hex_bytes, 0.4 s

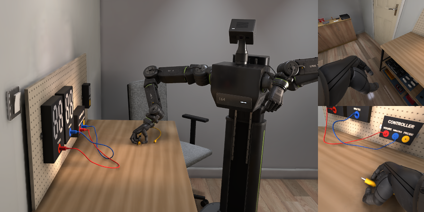R -85 656 1782, 5 88 -47, -99 0 -11, 14, tips 14 21 90, 14 58 91, 5 36 63, -8 34 55, -18 33 50. L 440 373 1472, -47 84 29, 12 -26 96, 13, tips 12 -21 104, 13 -57 105, 6 -36 62, -8 -34 55, -18 -32 50. Base. Camera 654, 1 24 97, 100 -3 0

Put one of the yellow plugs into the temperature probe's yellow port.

800800800800800800EE580784680180C7A6800800800800800800800800800800800800800800800800D7B800800800800800800800800800800800800800800800800800800
